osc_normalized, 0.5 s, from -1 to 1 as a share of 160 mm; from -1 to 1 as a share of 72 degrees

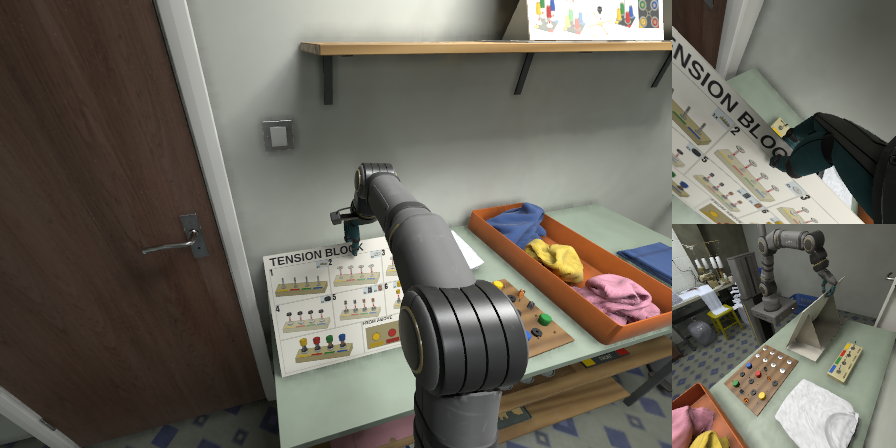R 516 -46 1058, -22 0 -97, 97 -1 -22, 0, tips 13 33 104, 21 43 106, 7 43 105. Base. Camera 26 135 1482, 80 -22 -56, -27 -96 0

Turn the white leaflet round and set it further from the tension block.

[-0.225, 0.006, 0.143, -0.004, -0.104, 0.000, 1.00, 0.000, 0.000, 0.000, 0.000, 0.000, 0.000, 0.000, 0.000, 0.000, 0.000, 0.000, 0.000]
